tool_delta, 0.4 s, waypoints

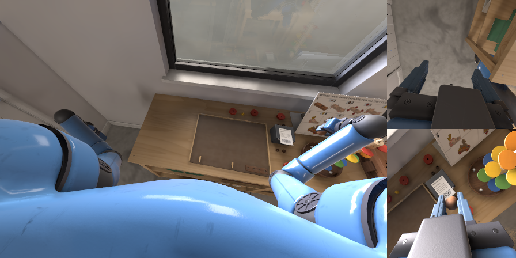R 621 544 285, 31 87 39, 77 1 -64, 27. L -605 732 340, 0 100 0, 99 0 -15, 94. Base. Camera 1650, 0 88 48, 100 0 0

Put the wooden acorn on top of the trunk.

R586627482485500525474 L500500500 B500500500
